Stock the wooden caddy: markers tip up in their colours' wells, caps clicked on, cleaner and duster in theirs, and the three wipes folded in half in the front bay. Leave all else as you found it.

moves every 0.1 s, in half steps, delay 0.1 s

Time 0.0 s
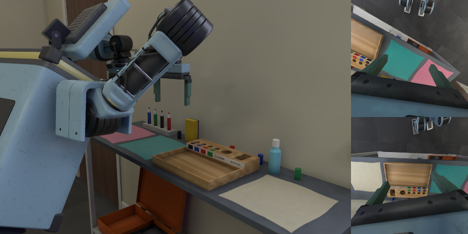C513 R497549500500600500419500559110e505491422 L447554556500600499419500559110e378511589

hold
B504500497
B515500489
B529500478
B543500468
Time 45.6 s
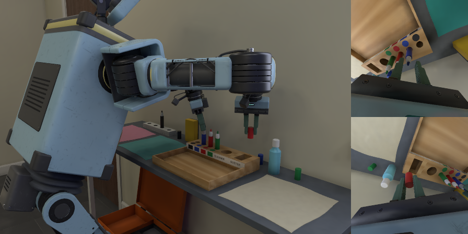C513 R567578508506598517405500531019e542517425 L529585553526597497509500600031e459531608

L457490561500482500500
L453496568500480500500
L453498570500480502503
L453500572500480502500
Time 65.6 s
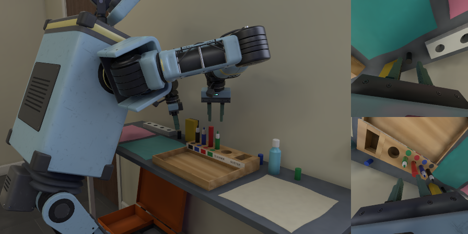C513 R542574542504598517402500518035e550502459 L504601613517598500502500600039e422537638

R573512452500530500500
R571514451500530500503
R570518455500530500500
R571524463500528500500e497520475
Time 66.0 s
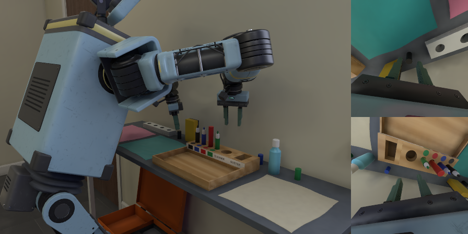C513 R558577531507598516408500540038e549505448 L504601613517598500502500600039e422537638

R568538475500520500500e502526490
R565550483500516500500e505524505
R561558490500514500500e506510520
R556560495500512500500e507508526
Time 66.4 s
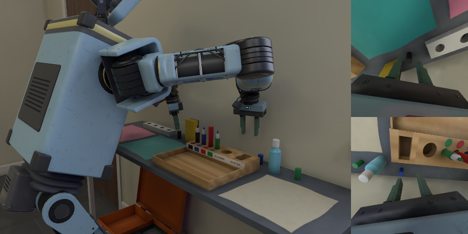C513 R573586526509599515416500554038e550509446 L504601613517598500502500600039e422537638

R545558499500508498500e508506532
R533554501500506498500e506504530
R518540504
R507530504
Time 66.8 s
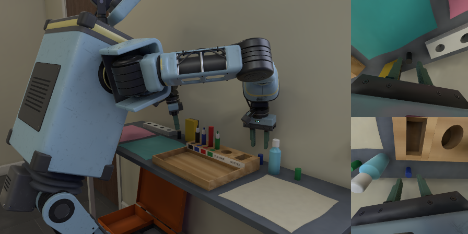C513 R582598526510598514419500559038e551511452 L504601613517598500502500600039e422537638

R502516502
hold
hold
R502506502500498500500 L504508499
R505516505500496500500 L509514498
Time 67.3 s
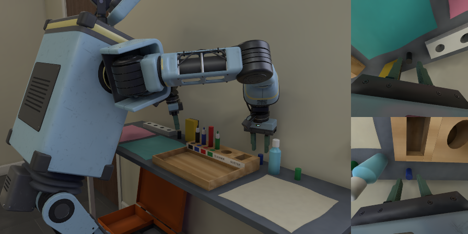C513 R582601527510598514419500559038e551512454 L504601613517598500502500600039e422537638

R505524505500494500500 L511520498
R505526507500492500497 L510524500500500500497
R505528505 L508528500
R504528503 L506528499
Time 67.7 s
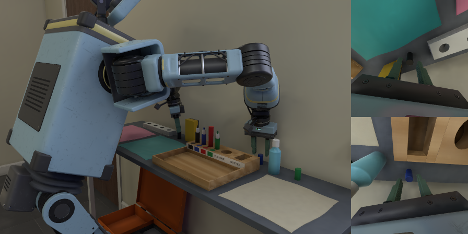C513 R583606528510598515416500555035e552515457 L506605612517599500502500600036e424539637

R504524503 L504524501
R502520502 L502518500
R500510500 L500510500
hold
